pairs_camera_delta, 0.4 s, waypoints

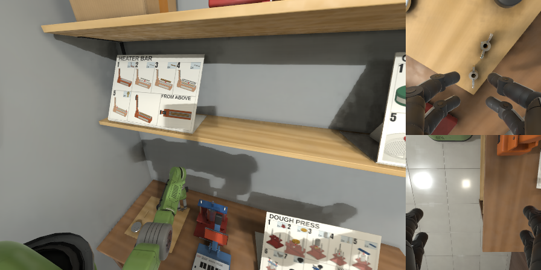R 611 603 229, 0 87 49, 29 -47 83, 126, tips 18 -74 147, 18 74 147, -18 74 147, -18 -74 147. L -134 430 845, 0 87 49, -27 -47 84, 35, tips 18 26 147, 18 -25 147, -18 -26 147, -18 26 147. Base. Camera 871, 0 -87 -49

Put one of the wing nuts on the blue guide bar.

R: position x=+0 y=+0 z=+0 rotation rx=+0.1 ry=+0.0 rz=+0.0 index index_x=+0 index_y=+0 index_z=+0 middle middle_x=+0 middle_y=+0 middle_z=+0 | L: position x=+0 y=+18 z=+10 rotation rx=+0.1 ry=+0.4 rz=+0.3 grip=-10 thumb thumb_x=+0 thumb_y=-5 thumb_z=+0 index index_x=+0 index_y=+5 index_z=+0 middle middle_x=+0 middle_y=+5 middle_z=+0 ring ring_x=+0 ring_y=-5 ring_z=+0
